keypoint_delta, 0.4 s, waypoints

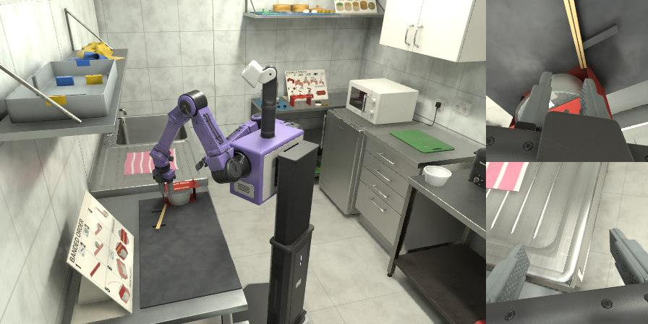R -198 882 1735, -45 66 60, 80 0 60, 94. L -353 872 1435, 5 99 9, -91 0 42, 36. Base. Camera 986, 0 44 90, 100 -1 0

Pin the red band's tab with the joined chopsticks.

R495495511505504507512503498 L487539426485499488495499535 B500500500
